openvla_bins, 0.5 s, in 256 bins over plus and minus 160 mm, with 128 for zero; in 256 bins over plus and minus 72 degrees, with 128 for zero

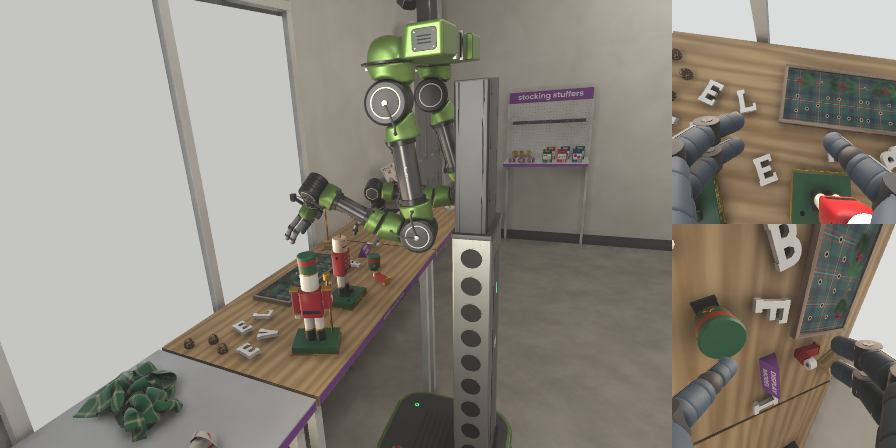R 129 53 1802, -38 70 61, -87 -48 2, 77, tips 0 -48 145, 12 46 146, -12 46 146. L -134 36 1455, -44 75 50, 45 -30 84, 65, tips 0 42 145, 12 -41 147, -12 -41 147. Base. Camera 1597, -9 -95 -30

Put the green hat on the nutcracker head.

149 154 136 146 89 86 156 128 128 128 128 128 128 128 128 128 128 128 128 128 128 128 134 128 128 128 128 128 128 128 128 128 128 128 128
